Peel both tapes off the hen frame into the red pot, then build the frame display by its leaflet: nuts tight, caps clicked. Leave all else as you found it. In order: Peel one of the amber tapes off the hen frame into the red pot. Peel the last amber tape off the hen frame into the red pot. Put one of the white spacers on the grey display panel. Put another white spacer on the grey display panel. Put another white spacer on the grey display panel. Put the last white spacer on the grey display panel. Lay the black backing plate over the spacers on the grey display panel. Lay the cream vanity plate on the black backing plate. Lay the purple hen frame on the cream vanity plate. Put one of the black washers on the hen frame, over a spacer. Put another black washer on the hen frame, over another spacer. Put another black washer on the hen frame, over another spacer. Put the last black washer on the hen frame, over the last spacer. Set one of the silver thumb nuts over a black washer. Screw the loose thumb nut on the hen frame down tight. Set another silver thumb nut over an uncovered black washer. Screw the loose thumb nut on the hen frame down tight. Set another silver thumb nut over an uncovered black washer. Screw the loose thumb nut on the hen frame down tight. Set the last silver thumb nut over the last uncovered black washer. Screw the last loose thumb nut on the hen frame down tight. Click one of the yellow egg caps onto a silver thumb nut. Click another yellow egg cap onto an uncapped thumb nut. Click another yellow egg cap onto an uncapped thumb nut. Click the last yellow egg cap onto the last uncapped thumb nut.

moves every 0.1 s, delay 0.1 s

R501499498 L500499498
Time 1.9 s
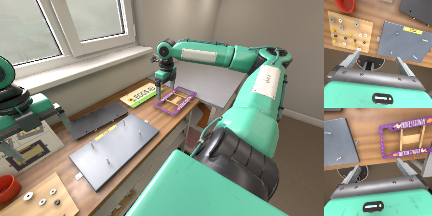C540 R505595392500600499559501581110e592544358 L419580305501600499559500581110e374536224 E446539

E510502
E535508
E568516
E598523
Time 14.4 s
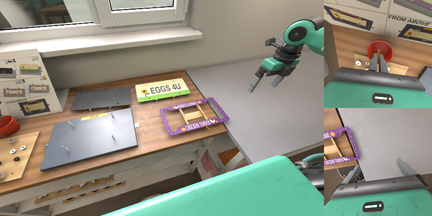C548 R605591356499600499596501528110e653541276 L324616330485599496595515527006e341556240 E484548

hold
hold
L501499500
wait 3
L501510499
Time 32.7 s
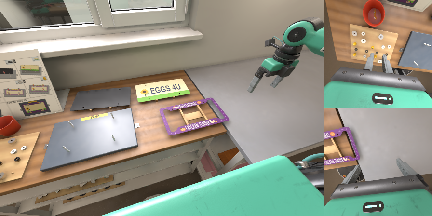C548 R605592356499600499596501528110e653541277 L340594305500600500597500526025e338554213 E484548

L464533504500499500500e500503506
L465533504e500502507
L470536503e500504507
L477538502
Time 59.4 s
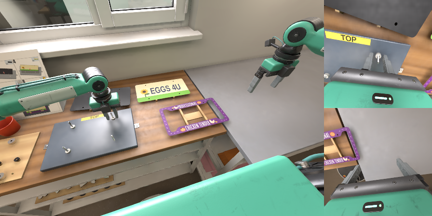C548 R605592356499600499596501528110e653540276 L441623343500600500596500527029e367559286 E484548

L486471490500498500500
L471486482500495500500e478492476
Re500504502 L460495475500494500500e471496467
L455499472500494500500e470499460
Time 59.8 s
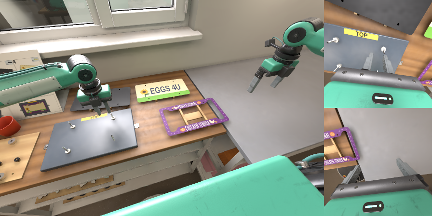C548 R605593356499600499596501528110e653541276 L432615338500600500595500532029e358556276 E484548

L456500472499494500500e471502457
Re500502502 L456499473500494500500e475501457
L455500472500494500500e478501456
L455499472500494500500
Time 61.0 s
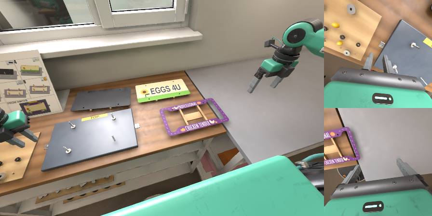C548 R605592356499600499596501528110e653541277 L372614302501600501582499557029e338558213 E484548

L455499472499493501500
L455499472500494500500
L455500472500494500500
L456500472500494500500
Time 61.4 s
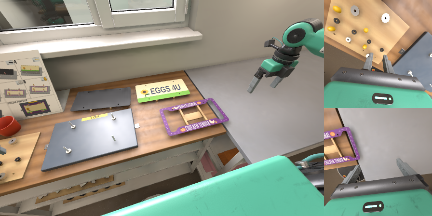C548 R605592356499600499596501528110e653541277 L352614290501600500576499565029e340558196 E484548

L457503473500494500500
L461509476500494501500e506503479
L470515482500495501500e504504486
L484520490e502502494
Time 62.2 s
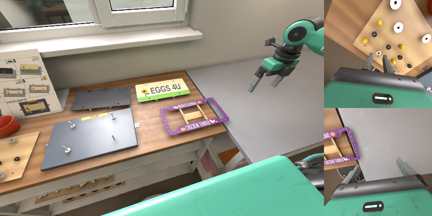C548 R605591356499600499596501528110e654541277 L331623277500600500569500572029e343558186 E484548

hold
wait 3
L501499500
hold
hold
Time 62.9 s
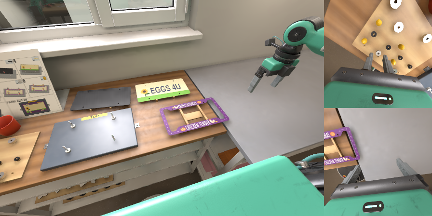C548 R605591356499600499596501528110e653541277 L332623277500600500569500572029e343558186 E484548

hold
L501507499
L501515499
L501516500
L500512500
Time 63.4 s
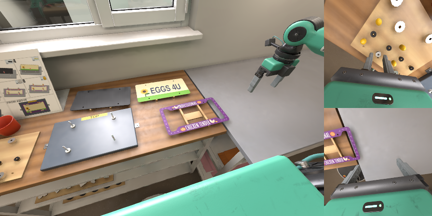C548 R605591356499600499596501528110e653541277 L332628277500600500569500572029e343558187 E484548

L500508500
L501504499
L501502499
hold
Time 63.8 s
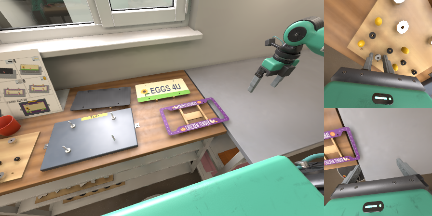C548 R605591356499600499596501528110e653541277 L332631278500600500569500572030e342558187 E484548

hold
L500500499500500500481
L500497499
L501486499500502499500
L502473499500503499500
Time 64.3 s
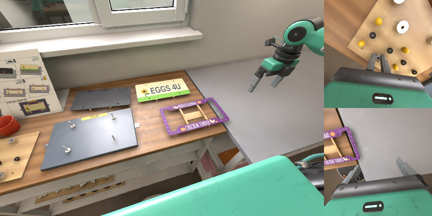C548 R605591356499600499596501528110e654541277 L332630277500600499570501572017e343558187 E484548

L506460501501504500500
L513456503501506500493
L527466507500507500504
L541480512499507500500
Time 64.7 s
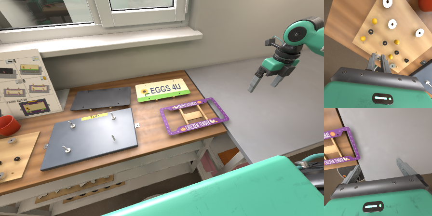C548 R605591356499600499596501528110e653541277 L336613279500600501575500566017e343557187 E484548

L547491515499506500500
L549497515500505500500
L550499515500505499500
L549499515500505499500
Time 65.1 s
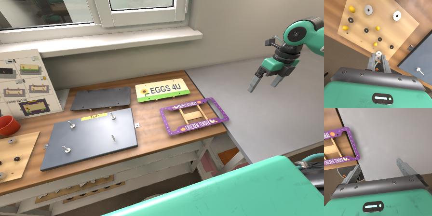C548 R605591356499600499596501528110e653541277 L357610285499600500581501559017e340558196 E484548

L550500515500506500500
Re500502501 L550500515500506500500e496500536
L549499515500505499500e496498540
L549499515500505499500
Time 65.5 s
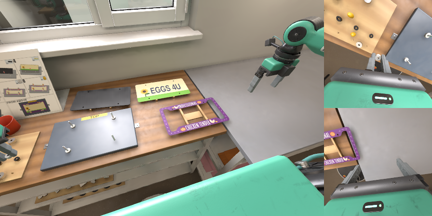C548 R605591356499600499596501528110e653541277 L379610293500600500585501552017e338558212 E484548

L550500514500506500500
L549500514501506500500
L549499515501505499500
L549499515500505499500e510498554
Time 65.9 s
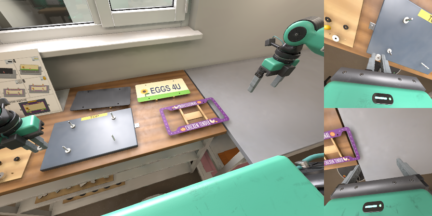C548 R605591356499600499596501528110e653541277 L401610299499600500590500544017e340559233 E484548

L549499515500506500500
L549499515500506500500
L549499514500505499500
L548499514500505499500
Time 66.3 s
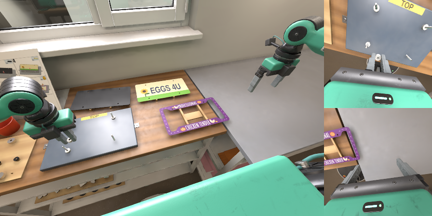C548 R605591356499600499596501528110e653541276 L423609306499600499593501537017e348559258 E484548

L548500514501505500500
L546500513501505500500
L536500511500504499500e524497534
L525501507500503499500e518497523
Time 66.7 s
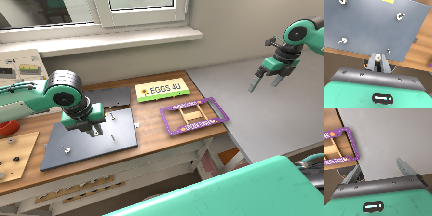C548 R605591356499600499596501528110e653541276 L444609313499600500596501530017e360559278 E484548

L513502503e510502512
L506502501
L502501500
hold
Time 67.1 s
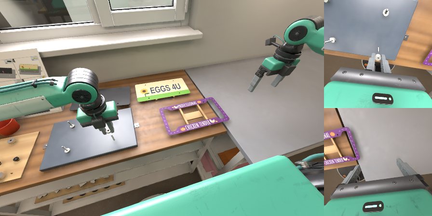C548 R605591356499600499596501528110e653541276 L450610315500600500596500528017e363559282 E484548

hold
hold
L499499499500501500500
L499501499
L499509500
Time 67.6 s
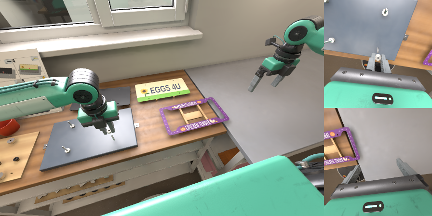C548 R605591356499600499596501528110e653541276 L450610315500600500596500527017e363559282 E484548

L499516500
L499515499
L499511499
L499508499
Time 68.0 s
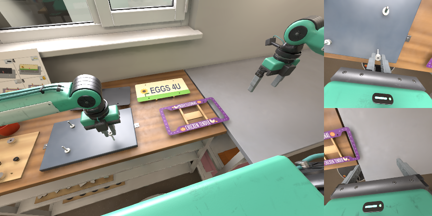C548 R605591356499600499596501528110e653541276 L449616315500600499596500527017e363563281 E484548

L499505499
L499502499
hold
hold
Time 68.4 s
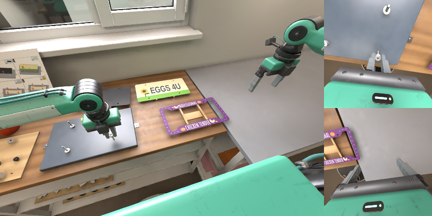C548 R605591356499600499596501528110e653541276 L449619315500600500596500527017e363564281 E484548

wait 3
L499500498
hold
hold
L499508499
L499517499
L499518499
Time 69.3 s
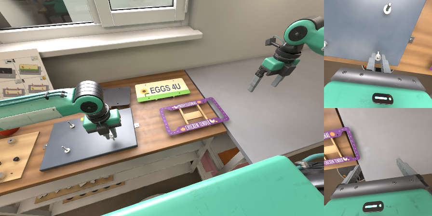C548 R605591356499600499596501528110e653541276 L449621315500600500596500527017e363565281 E484548

L499515499
L499511499
L499507499
hold
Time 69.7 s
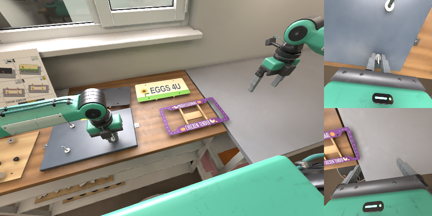C548 R605591356499600499596501528110e653541276 L449628315500600499596500527017e363569281 E484548

hold
hold
Re501513504
Re502525506
Re502525505
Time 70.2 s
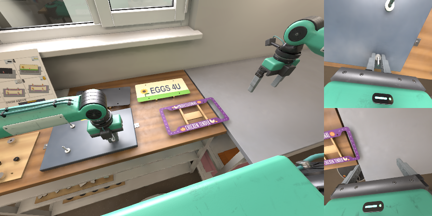C548 R605591356499600499596501528110e654546277 L449628315500600499596500527017e363569281 E484548

R500499498e501519504
Re501515503
hold
Re501510504
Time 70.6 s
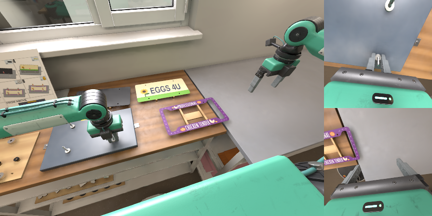C548 R605591356499600499596501528110e654551278 L449628315500600499596500527017e363569281 E484548

R499500498
Re500507503
hold
R500499499e499507503 Le500501499
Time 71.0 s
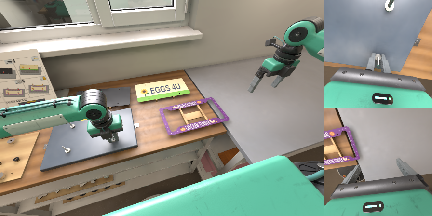C548 R605591356499600499596501528110e654553278 L449628315500600499596500527017e363569281 E484548

Re501506503
hold
R500499498500501500500
Re500503502
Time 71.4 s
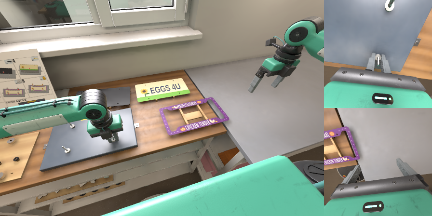C548 R605591356500600499596501528110e654554278 L449628315500600499596500527017e363569281 E484548

R499499499
hold
Re500501502
Re500502502
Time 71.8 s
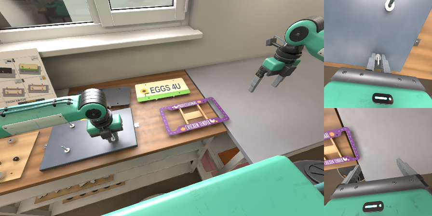C548 R605591356499600499596501527110e654554278 L449627315500600499596500527017e363569281 E484548

R499499499500500501500e500502502
Re500502502
hold
R499499498e500501502
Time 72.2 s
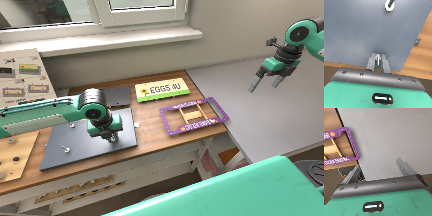C548 R605591356498600499596502528110e654554278 L449627315500600499596500527017e363569281 E484548

hold
hold
hold
R499499499e500502503
Re500502503
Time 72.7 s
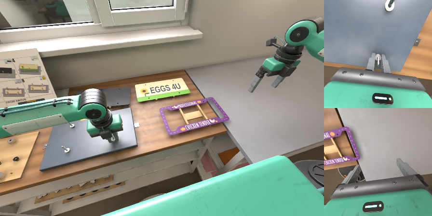C548 R605591356499600499596502528110e654555278 L449627315500600499596500527017e363569281 E484548

R499499499e500502503
Re500502503
Re500502503
Re500501503
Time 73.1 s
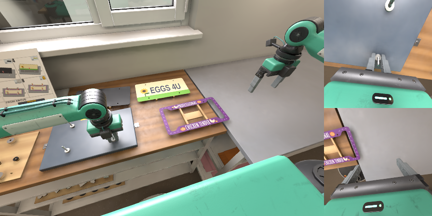C548 R605591356499600499596502528110e654555278 L449627315500600499596500527017e363569281 E484548

Re500501503
Re500501503
hold
hold
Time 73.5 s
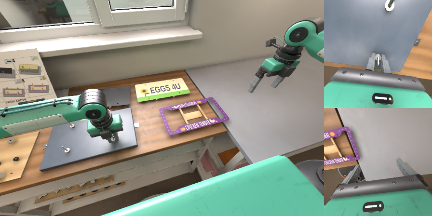C548 R605591356499600499596502528110e654555278 L449628315500600499596500527017e363569281 E484548

R499499499500500500482 L499501499501500500540
L499501499501500500540
L499501499500500500540
L500501499500500500540
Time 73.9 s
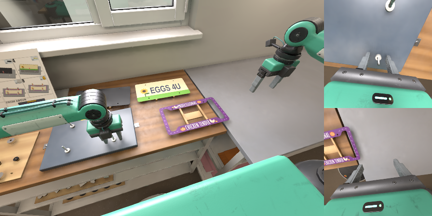C548 R605591356499600499596502528092e654555279 L449628315500600500596500527057e363569281 E484548

R500499499 L500501499500500500527
hold
R492499500 L499497499
R479501503 L499490499
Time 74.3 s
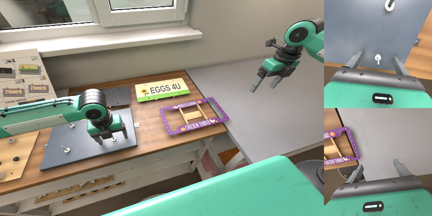C548 R604592356499600499596502527092e654556279 L449627315500600500596500527092e363569281 E484548

R465503505500500501500 L499480499
R455505507500501502500 L500471498
R449506508500502502500 L498470500
R447506508 L495476504
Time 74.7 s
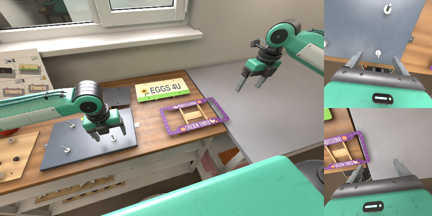C548 R585594359496600499597504526092e648562293 L449617315500600500596500527092e362564281 E484548

R447506508499501501500 L489484510500500499500
R447506508499501502500 L482492517500501498500
R447506509500501502500e470514539 L477498522500502498500
R448506508500501502500 L475499524501502498500
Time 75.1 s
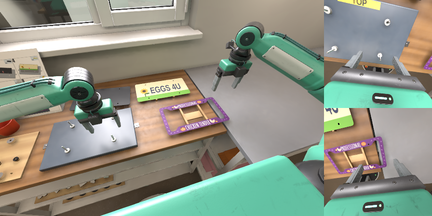C548 R562597363495600498597506524092e637570311 L442613322502600500597498526092e360562277 E484548

R448506508500502502500 L475499524501502498500
R448506508e466506533 L475499524501502498500e493498493
R447506508500501502500e465499532 L475499525501502498500
R448506508501501502500 L474499524501501498500
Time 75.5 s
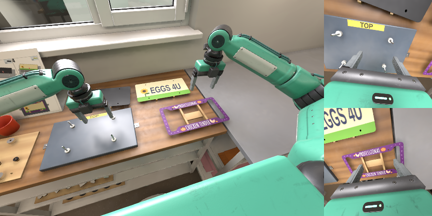C548 R539600367492600497597508522092e622573325 L431612334506600500597495523092e357561274 E484548

R449506509501501502500 L475499524501501498500
R448506509500501502500 L475499525501502498500
R449506508500502502500 L475499525501502498500
R449506508 L475499525501502499500
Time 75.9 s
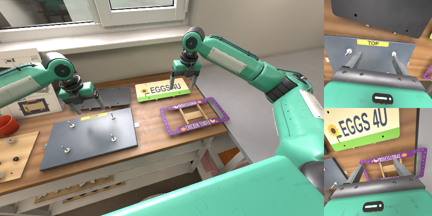C548 R516603371490599497597510520092e604576337 L420612345509600501598491520092e356562272 E484548

R449506508500501501500 L476498524501502499500
R448506508500501502500 L476498524501501498500e503499504
R449506509501502502500 L476499524501501498500e505498507
R450506508501502502500 L476499525502502498500e505500507
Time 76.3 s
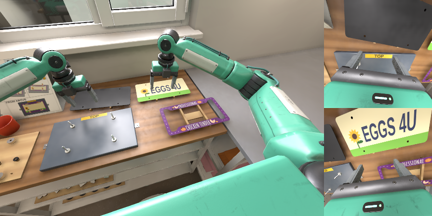C548 R494607375488599497598512518092e584579344 L409613356512599501598488518092e358563274 E484548

R449506508e453499510 L475499525
R448506509500501502500 L475498525501501499500
R449505509501501502500 L476498525501502498500
R450506509501501502500 L476500524501502498500
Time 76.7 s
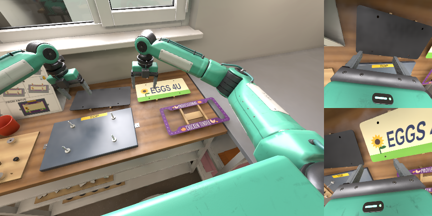C548 R473609379486599497598514516092e568578347 L399613366515599502598485515092e360562277 E484548

R450506509501501502500 L479502521
R451507509500502502500 L484506516501501499500
R460510508 L491508510
R473513505501501502500 L495508505
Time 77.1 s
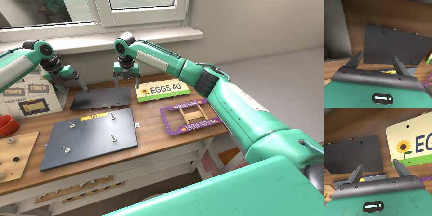C549 R449613383484599496598516514092e542577346 L390615375518598502598482513092e365564282 E484548

R487512502 L499505502
R497509501 L502503500
R501505500 L502502499
hold
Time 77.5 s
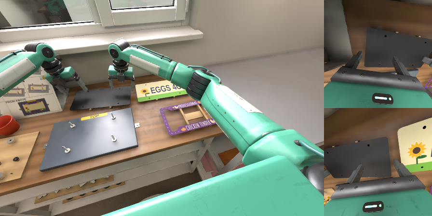C549 R445618384483599497598517513092e538579345 L390618376517598503598482513092e365565282 E484548

hold
hold
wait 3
R502498499 L503498500
hold
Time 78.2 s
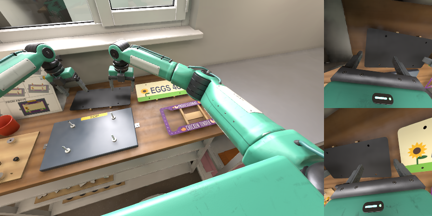C549 R446618384483599498598517513092e539579345 L390618376517598503598482513092e365565283 E484548

hold
hold
R499507496500499500500 L501509497
R498514493e498506498 L502519495499499500500
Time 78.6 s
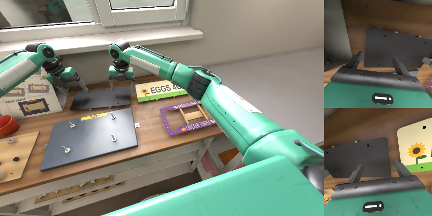C548 R445619383483599497598517514092e538579345 L390619376517598503598482513092e365566282 E484548

R498516494e499506498 L502520496
R500513497 L502515498
R501509498 L502511498
R501504499 L501506499
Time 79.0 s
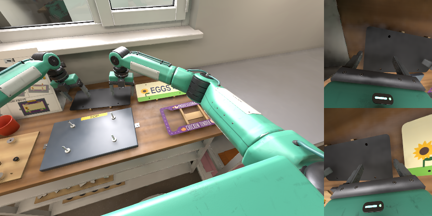C549 R444625382483599497598517514092e539582344 L391627375517598502597483514092e365569282 E484548

R501501500
hold
R502499499
hold
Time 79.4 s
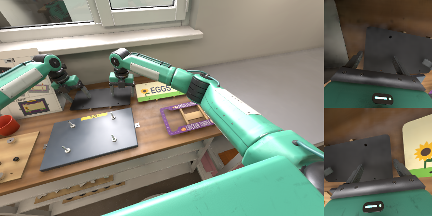C549 R444626382483599497598517514092e539582344 L390628375517598502597482514092e365570282 E484548

R501499499500500500480 L501499499500500500480
hold
hold
hold
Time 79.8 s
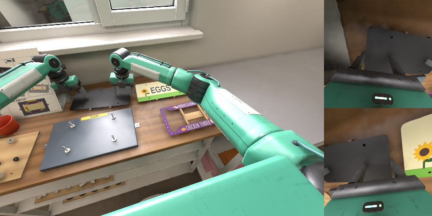C549 R445626382484599497598516514073e539582344 L390628375517599502597483514073e365570282 E484548

R499496498 L505495500
R498485498 L505485499
R498473497 L505473498e500487501
R498466492500499502500 L505466493
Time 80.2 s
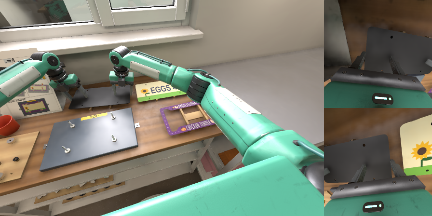C549 R445620382484599497598516514073e539579345 L390623374517599502598483514073e365566281 E484548

R499466484 L506466484
R500476472500497501500 L508477470501498499500
R500488461500496501500 L509489457500496499500
R500495455500496502500e511507500 L509495450500496499500e474500464
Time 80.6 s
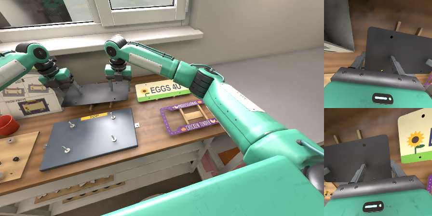C549 R446611374484599497597516517073e541577346 L391613365516599503597484517073e359563275 E484548

R501498454499496502500 L510497448500497499500e477499462
R502499453499496501500 L511499448500497498500e480502462
R501499454499496501500 L511499450500496498500e482502461
R500498454499495501500 L510499449500496498500
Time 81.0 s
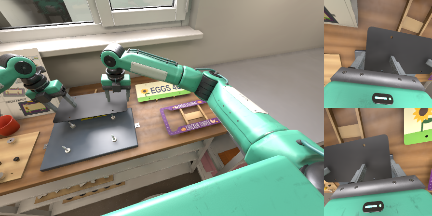C548 R448611353484599497596516523074e547581346 L393613340515599505596484524073e346563253 E484548

R500499455499495502500 L510499451499497498500
R500500464499497502500 L509500461499498498500
R500501475499498501500 L509502474500499498500
R499503485 L507503485500499499500
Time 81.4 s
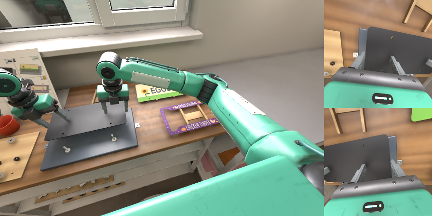C548 R449611340485599496595516527074e548584346 L395613325516599505595484527073e342563242 E484548

R498503491499499502500 L506503493
hold
hold
hold
